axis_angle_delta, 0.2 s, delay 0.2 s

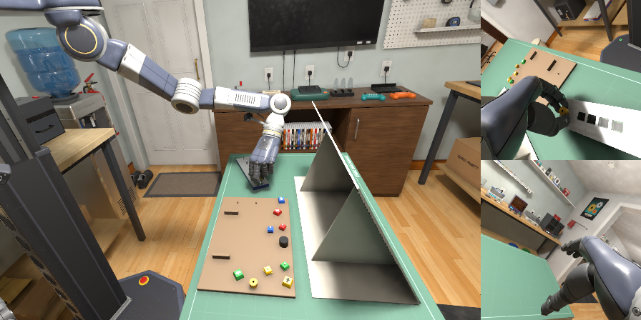R 485 -236 250, 64 -5 -77, 76 -5 64, 96, tips 15 -12 123, 21 106 124, 4 106 125, -13 107 122, -28 104 102. L 489 362 33, 0 0 -100, 12 99 0, 11, tips 16 -35 124, 24 -61 125, 6 -60 125, -10 -42 56, -22 -42 51. Base. Camera 734 -234 471, -40 77 -49, 90 43 -7

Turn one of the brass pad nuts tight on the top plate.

right position: 0.0 0.0 0.0; rotation: 1.00 -0.04 0.05 0.1; thumb: 0.0 0.0 0.0; index: 0.0 0.0 0.0; middle: 0.0 0.0 0.0; ring: 0.0 0.0 0.0
left position: -0.1 0.0 -0.1; rotation: 0.00 0.01 1.00 27.9; gripper: 1.6; thumb: 0.0 0.4 0.0; index: -0.1 -0.2 0.0; middle: 0.0 -0.2 0.0; ring: 0.0 0.1 0.2; little: 0.0 0.1 0.1
base: 0.0 0.0 0.0
